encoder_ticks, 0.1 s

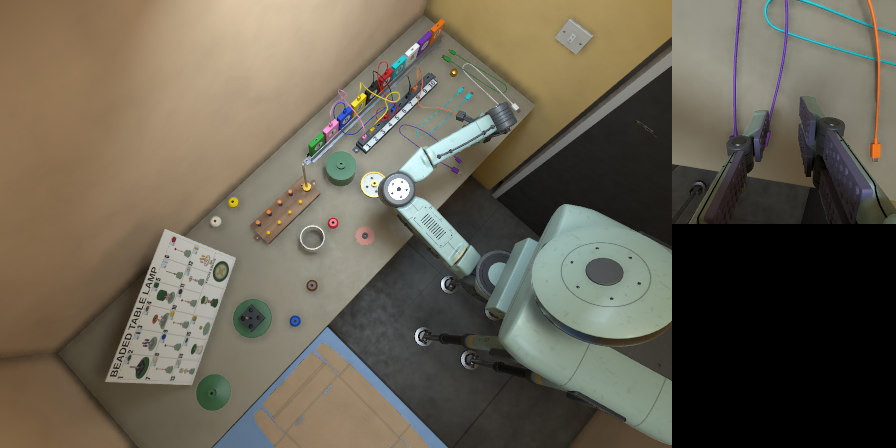R joints 8 100 80 113 -89 -100 63, 471 -419 97, 24 -6 -97, -5 -100 5, 27. Torso joints 607. Base. Camera 552 328 1440, 10 -21 -97, -87 -49 1
2135,3183,2955,3330,1032,915,2759,27,607,0,0,2048

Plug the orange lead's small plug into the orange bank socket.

2181,3145,2948,3281,968,917,2738,27,606,0,0,2048
